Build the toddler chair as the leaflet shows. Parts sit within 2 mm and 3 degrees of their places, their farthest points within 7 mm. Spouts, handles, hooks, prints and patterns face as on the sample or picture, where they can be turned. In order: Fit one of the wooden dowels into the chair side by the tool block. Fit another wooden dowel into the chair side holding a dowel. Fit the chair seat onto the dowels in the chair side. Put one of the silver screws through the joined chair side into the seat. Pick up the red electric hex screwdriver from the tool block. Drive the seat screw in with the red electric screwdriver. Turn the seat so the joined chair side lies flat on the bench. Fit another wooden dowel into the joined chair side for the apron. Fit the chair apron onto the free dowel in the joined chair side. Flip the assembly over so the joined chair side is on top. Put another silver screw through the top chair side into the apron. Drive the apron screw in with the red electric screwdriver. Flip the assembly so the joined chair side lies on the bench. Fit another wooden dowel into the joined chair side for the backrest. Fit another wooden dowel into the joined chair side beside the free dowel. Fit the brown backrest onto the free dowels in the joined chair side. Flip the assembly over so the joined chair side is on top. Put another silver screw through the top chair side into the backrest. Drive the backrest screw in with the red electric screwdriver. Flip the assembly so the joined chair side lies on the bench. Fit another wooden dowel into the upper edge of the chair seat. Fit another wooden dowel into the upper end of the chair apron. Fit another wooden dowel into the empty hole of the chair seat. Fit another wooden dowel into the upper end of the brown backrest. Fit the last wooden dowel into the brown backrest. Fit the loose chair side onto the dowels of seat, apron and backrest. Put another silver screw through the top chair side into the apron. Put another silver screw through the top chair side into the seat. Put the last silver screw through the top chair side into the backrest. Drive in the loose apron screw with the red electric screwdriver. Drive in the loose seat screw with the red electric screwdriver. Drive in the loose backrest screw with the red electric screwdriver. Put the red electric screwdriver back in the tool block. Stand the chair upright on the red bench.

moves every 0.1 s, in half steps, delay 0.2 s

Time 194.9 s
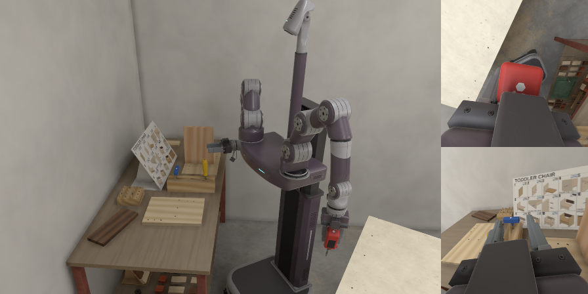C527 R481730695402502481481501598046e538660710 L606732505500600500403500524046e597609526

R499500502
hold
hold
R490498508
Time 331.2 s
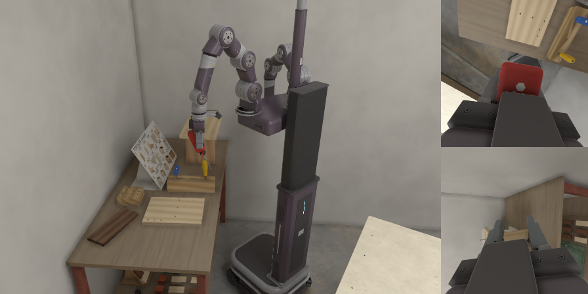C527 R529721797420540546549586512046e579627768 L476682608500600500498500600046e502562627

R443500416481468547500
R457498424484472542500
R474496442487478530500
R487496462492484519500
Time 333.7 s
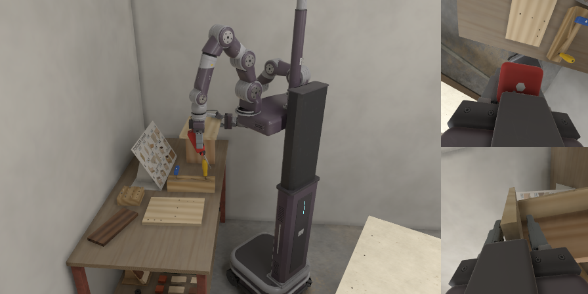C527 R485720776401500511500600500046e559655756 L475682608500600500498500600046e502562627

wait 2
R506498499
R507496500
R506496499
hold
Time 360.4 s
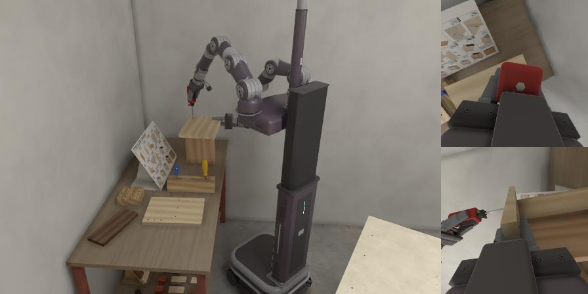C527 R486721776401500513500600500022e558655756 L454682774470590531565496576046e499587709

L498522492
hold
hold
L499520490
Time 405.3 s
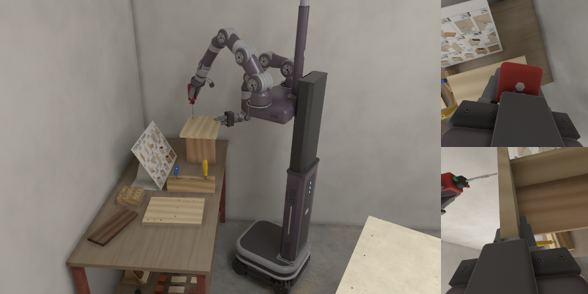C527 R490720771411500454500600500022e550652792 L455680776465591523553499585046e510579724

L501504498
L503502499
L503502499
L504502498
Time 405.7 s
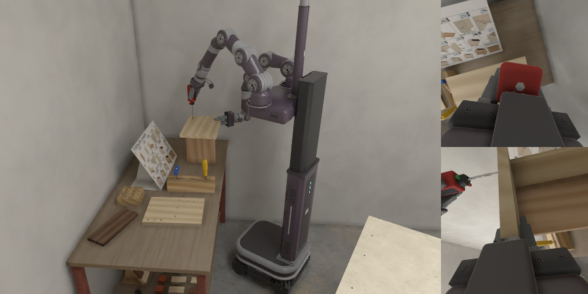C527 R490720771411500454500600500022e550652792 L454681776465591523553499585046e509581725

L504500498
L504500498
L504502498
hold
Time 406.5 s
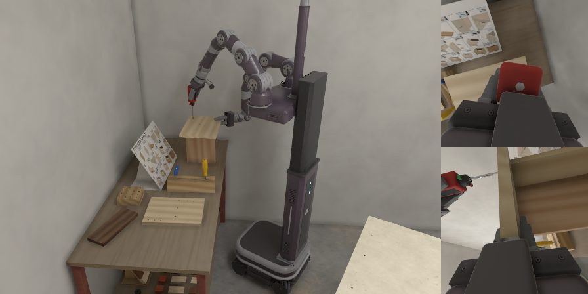C527 R490720771411500455500600500022e550652792 L454682777465591523553498585046e509581725

L499504497
L499506497
hold
hold
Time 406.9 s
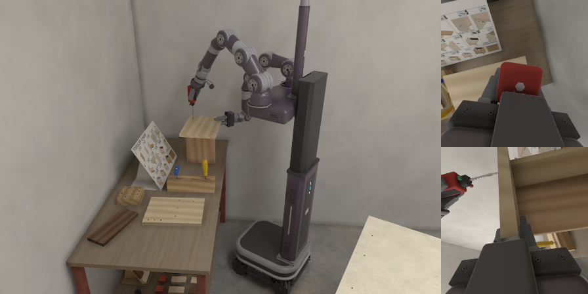C527 R490720771411500455500600499022e550652792 L454682777465591523552498585046e509581725

L501508496
hold
hold
hold
hold
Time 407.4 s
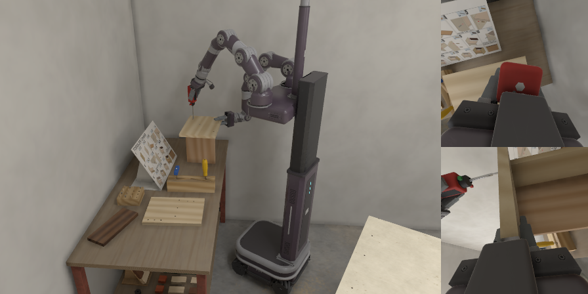C527 R490720771410500456500600499022e550653792 L454682777465591524552498585046e509581725

hold
L499508494
hold
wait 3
L499510494
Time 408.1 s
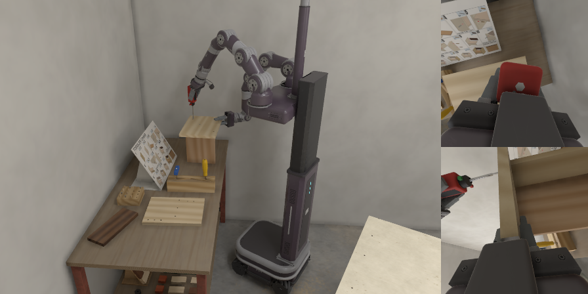C527 R490720771410500456500600499022e550653792 L454682777465591524552498585046e509581725

L501510496496504502500
hold
L499512494
hold
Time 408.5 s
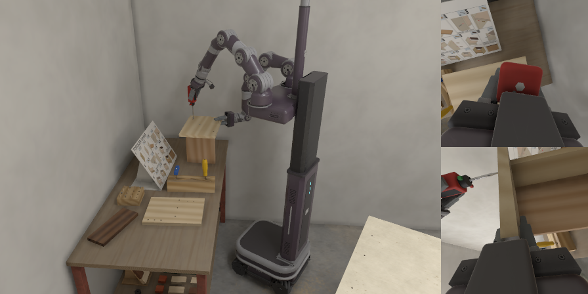C527 R490720771410500456500600499022e550653792 L454682777465591523551498586046e509582726

hold
L501512496
L501514496
hold
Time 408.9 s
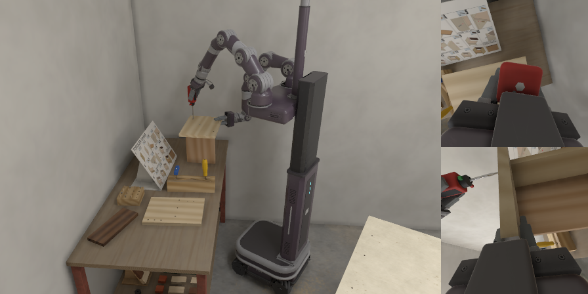C527 R490720771410500456500600499022e550653792 L454683777465591524552498586046e509582726

hold
hold
L499516494
hold
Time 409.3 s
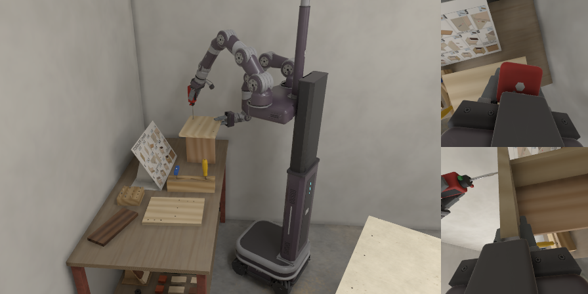C527 R490720771410500456500600499022e550653792 L454683777465591523551498586046e509582726

L502518494
hold
hold
L499518494
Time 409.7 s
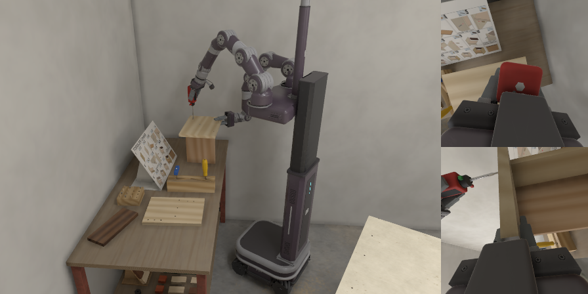C527 R490720771410500456500600499022e550653792 L454683777464590523551498586046e509582726

hold
hold
L502520494
hold
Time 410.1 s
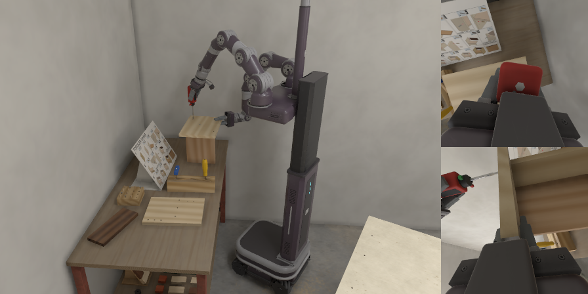C527 R490720771410500456500600499022e550653792 L454683777465591523551498586046e508582726

L499522494
L499522494
hold
hold
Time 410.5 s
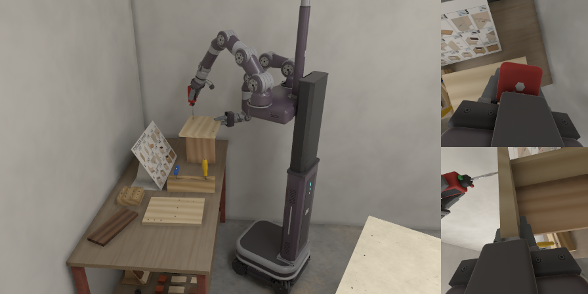C527 R490720771410500456500600499022e550653792 L454683777464591523551498586046e509582726

L501524496
hold
hold
L500526493
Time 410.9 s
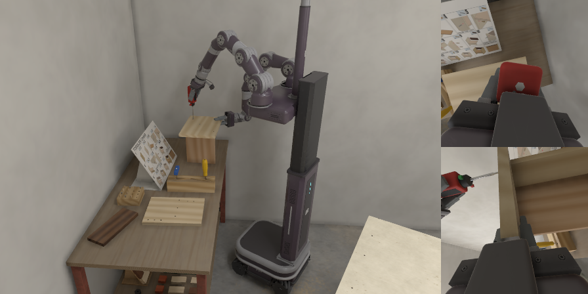C527 R490720771410500456500600499022e550653792 L454683777464591523551498586046e508582726

hold
hold
L501526496
hold
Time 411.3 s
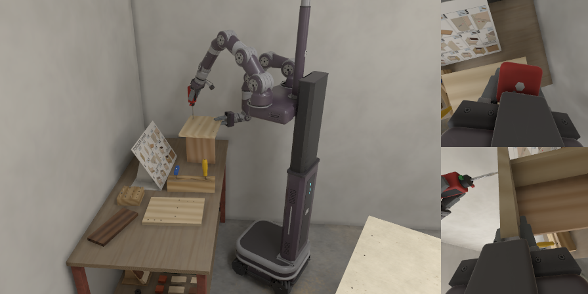C527 R490720771410500456500600499022e550653792 L454683777464590523551498586046e508582726

hold
hold
hold
hold
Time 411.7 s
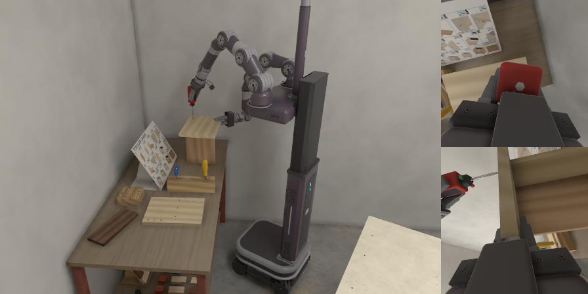C527 R490720771410500456501600499022e550653792 L454683777464590523551498586046e508583726

hold
hold
hold
hold
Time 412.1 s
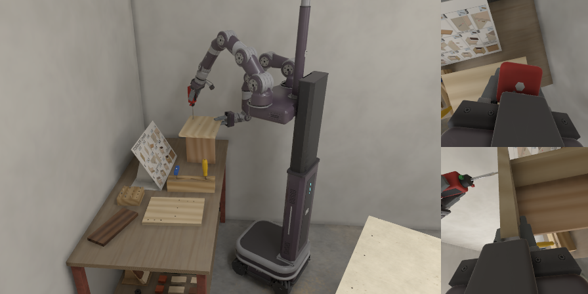C527 R490720771410500456500600499022e550653792 L454683777464590523551498586046e508583726

hold
hold
hold
hold
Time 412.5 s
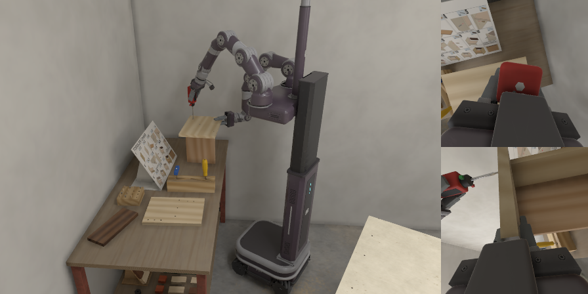C527 R490720771410500456501600499022e550653792 L454683777464590523551498586046e508583726

hold
hold
hold
hold
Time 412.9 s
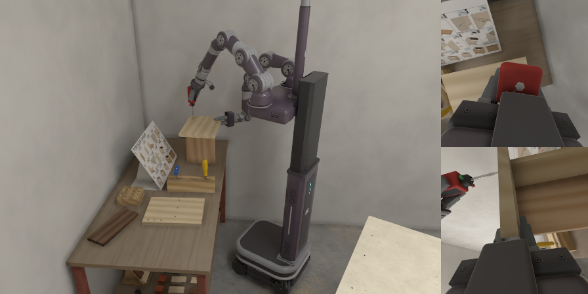C527 R490720771410500456500600499022e550653792 L454683777464590523551498586046e508583726

hold
hold
hold
hold
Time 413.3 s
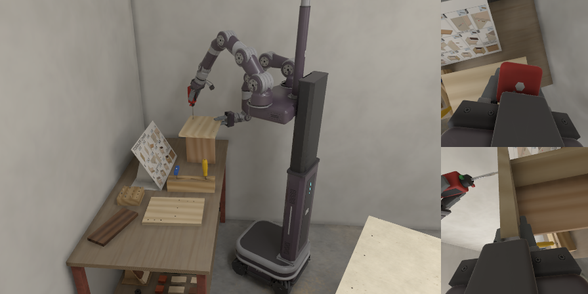C527 R490720771410500456501600499022e550653792 L454684777464590523550498586046e508583726

hold
hold
hold
hold
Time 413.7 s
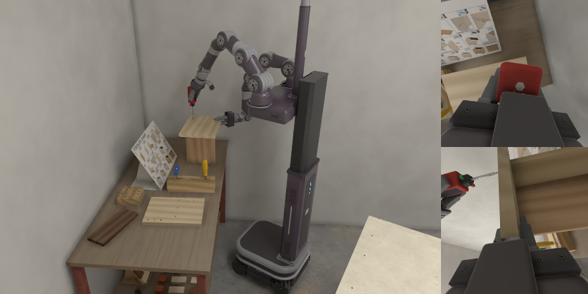C527 R490720771410500456500600499022e550653792 L454684777464590523551498586046e508583726

hold
hold
hold
hold
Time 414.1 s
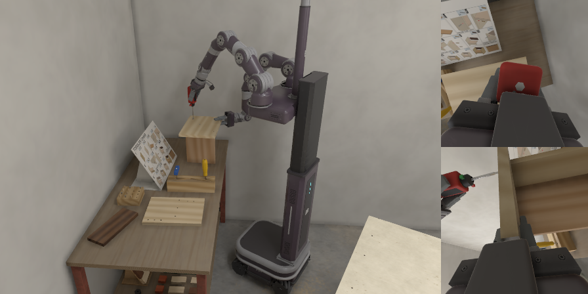C527 R490720771410500456501600499022e550653792 L454684777464590523550498586046e508583726

hold
hold
hold
hold
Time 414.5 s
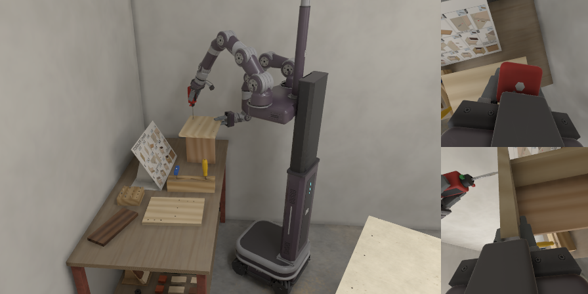C527 R490720771410500456500600499022e550653792 L454684777464591523551498586046e508583726

hold
hold
hold
hold
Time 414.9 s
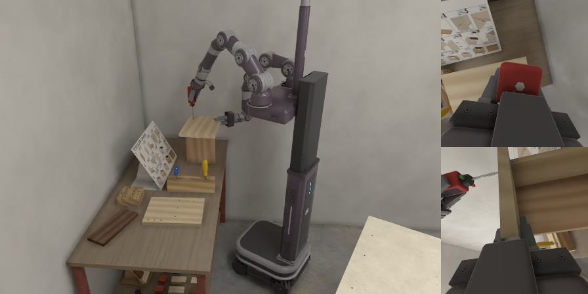C527 R490720771410500456500600499022e550653792 L454684777464591523550498586046e508583726

hold
hold
hold
hold
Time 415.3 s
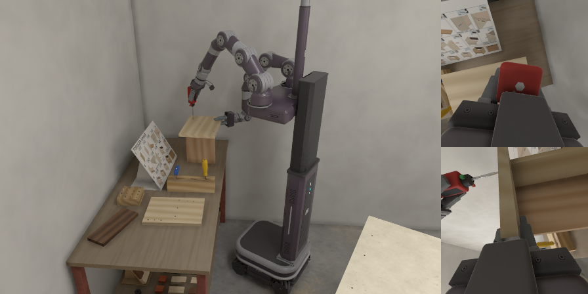C527 R490720771410500456501600499022e550653792 L454684777464590523550498586046e508583726

hold
hold
hold
hold
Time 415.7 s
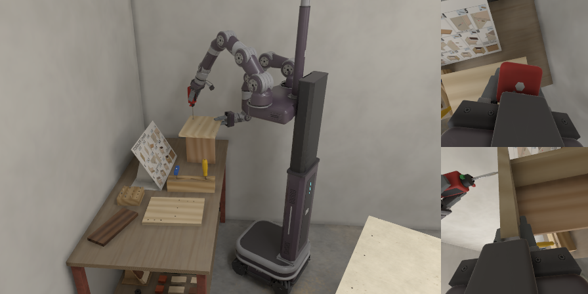C527 R490720771410500456500600499022e550653792 L454684777464590523551498586046e508583726

hold
L502516494
hold
hold
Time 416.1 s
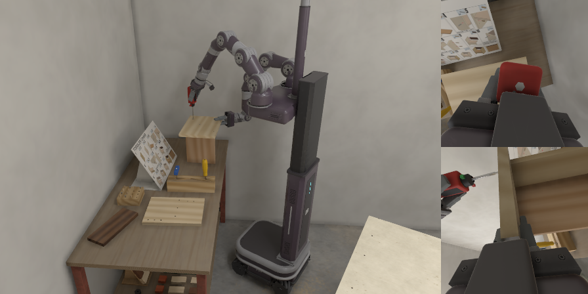C527 R490720771410500456500600499022e550653792 L454684777464591523550498586046e508583726

hold
L502512494
L502512494
hold
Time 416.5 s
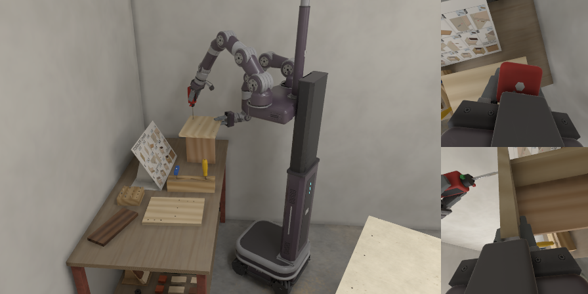C527 R490720771410500456500600499022e550653792 L454684777464590523551498586046e508583726

L502510494
hold
hold
L503508495
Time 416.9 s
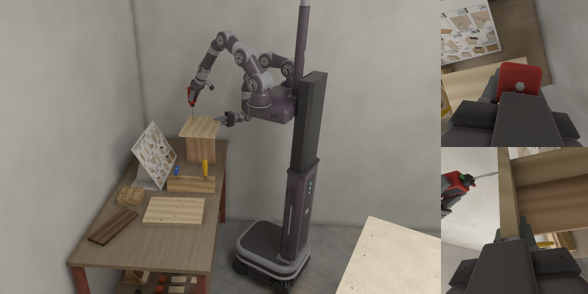C527 R490720771410500456500600499022e550653792 L454684777464591523550498586046e508583726

hold
L502506494
hold
L503504495
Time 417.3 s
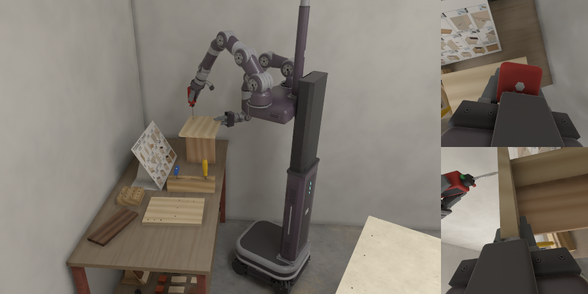C527 R490720771410500456501600499022e550652792 L454684777464591523550498586046e508583726

hold
hold
hold
hold
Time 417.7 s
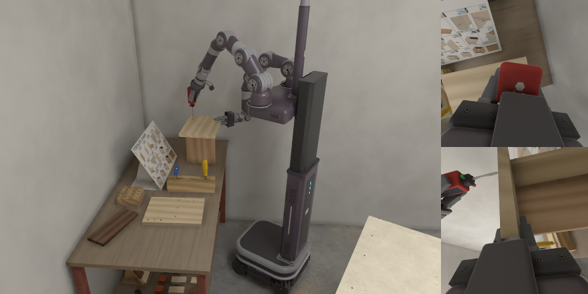C527 R490720771410500456500600499022e550652792 L454684777464591523550498586046e508583726

hold
hold
hold
hold
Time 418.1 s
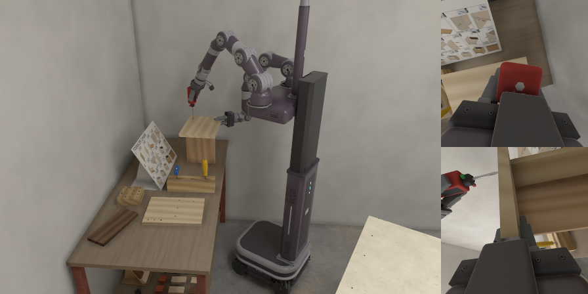C527 R490720771410500456500600499022e550652792 L454684777464591523550498586046e508583726

hold
L503504495
hold
hold
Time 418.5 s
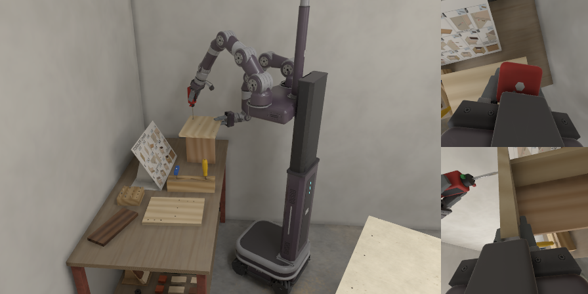C527 R490720771410500456500600499022e550652792 L454684777464591523550498586046e508583726

L503506495
hold
hold
hold
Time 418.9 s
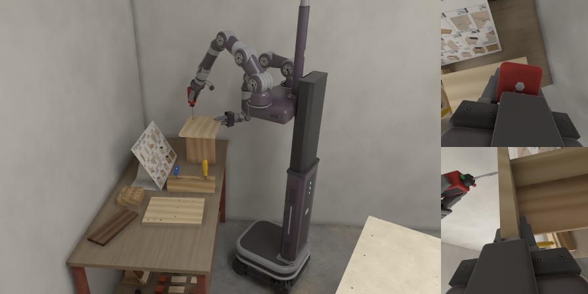C527 R490720771410500456500600499022e550652792 L454684777464591523550498586046e508583726

L503508495
hold
hold
L502510494
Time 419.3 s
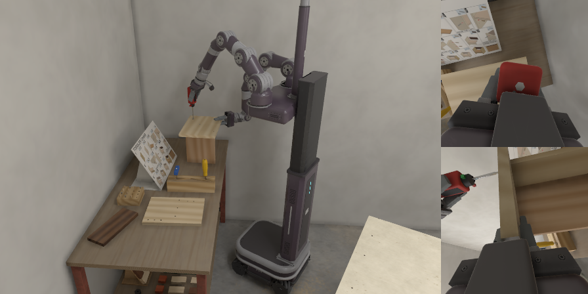C527 R490720771410500456500600499022e550652792 L454685777464591523550498586046e508583726

hold
hold
L503512495
hold
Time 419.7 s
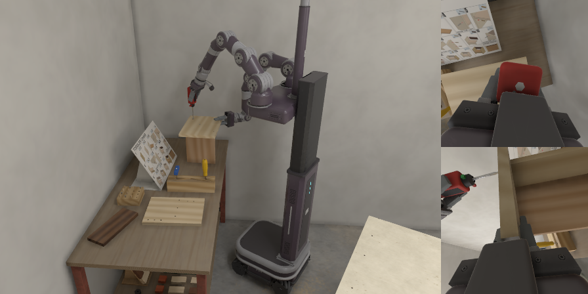C527 R490720771410500456501600499022e550652792 L454685777464590523550497586046e508583726

hold
hold
hold
hold
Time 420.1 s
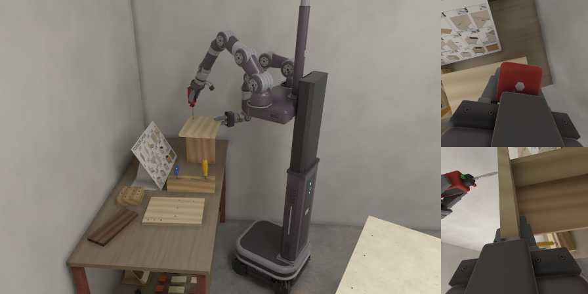C527 R490720771410500456500600499022e550653792 L454685777464591523550498586046e508583726

L502512494
hold
hold
hold
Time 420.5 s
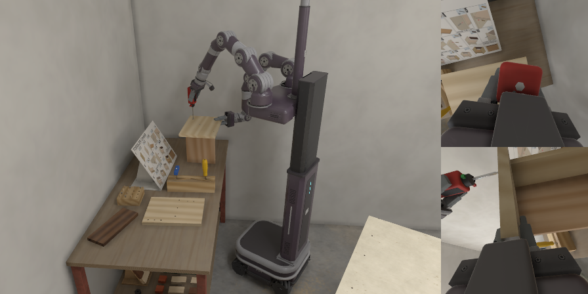C527 R490720771410500456500600499022e550653792 L454685777464591523550498586046e508583726

hold
hold
hold
hold
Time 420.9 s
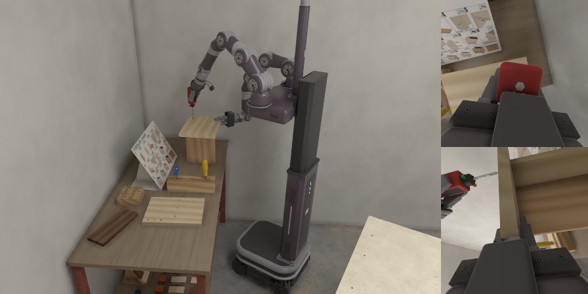C527 R490720771410500456500600499022e550653792 L454685777464591523550498587046e508583726

hold
hold
L503510495
hold
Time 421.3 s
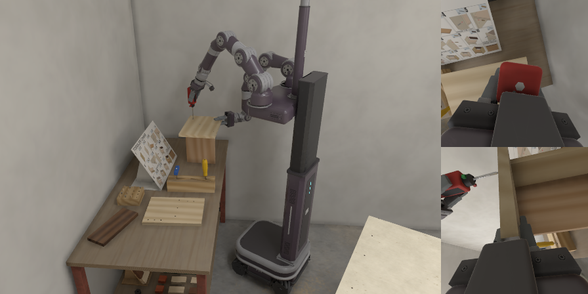C527 R490720771410500456501600499022e550652792 L454685777464590523550497587046e508583726

hold
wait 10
L502508494
L502504494
L502496494
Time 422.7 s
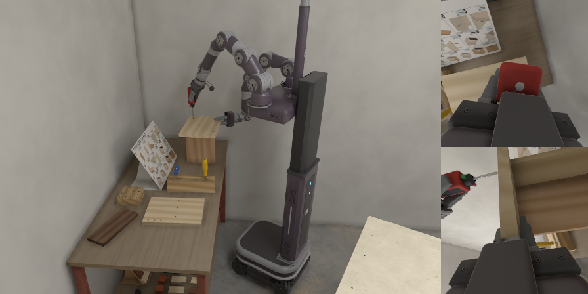C527 R490720771410500455500600499022e550653792 L454685777464590524552498585046e508583726

L503486495
L503468495
L505452496
L505446496
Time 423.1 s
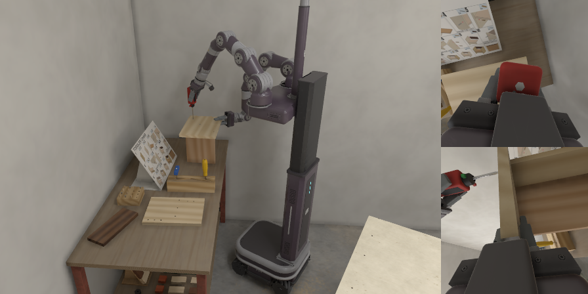C527 R490720770411500455500600500022e550652792 L454685777465591523550498587046e508583726

L504454498
L504466498
L501476498
hold
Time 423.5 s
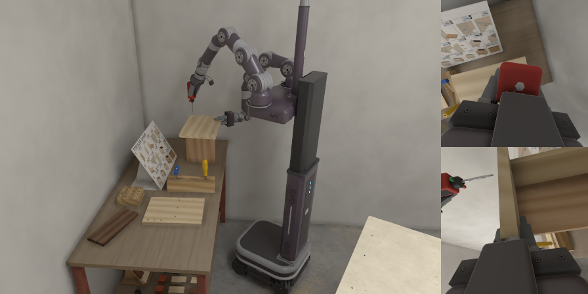C527 R490720771411501455500600501022e550652792 L454675776465591522553500585046e511577723

hold
L504496498
hold
hold
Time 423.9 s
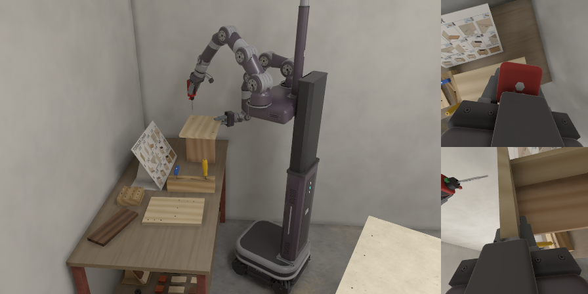C527 R490720771411501455500600501022e550652792 L454673776465591522553500585046e511576722

L505500496
L506504494
L508510488
L510516485502500501500
L510520485
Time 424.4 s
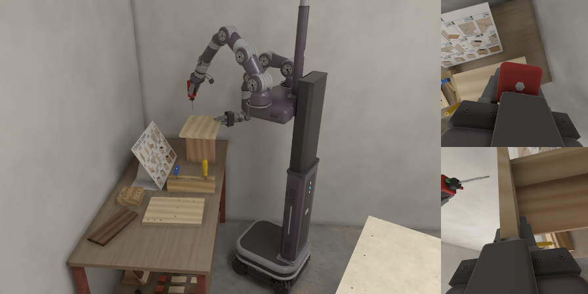C527 R490720771411501455500600501022e550652792 L454674776465591523553499585046e511576722

L510520485
L508512488
L508506491502500501500
L506500494
